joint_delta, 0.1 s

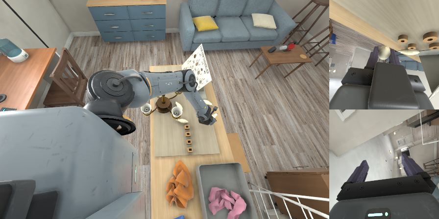R joints -20 138 -18 126 57 -50 26, 579 -396 1560, 98 -5 18, 18 24 -95, 94. L joints 58 35 -122 59 -11 -35 -34, 574 406 895, 57 31 -76, -51 86 -3, 33. Torso joints 689. Base. Head 85 63. Camera 166 62 1802, 4 44 -89, 100 -9 0

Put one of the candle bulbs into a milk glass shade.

R502501499501498499501500 L545617514657518462555495 T499 B500500500 E500500
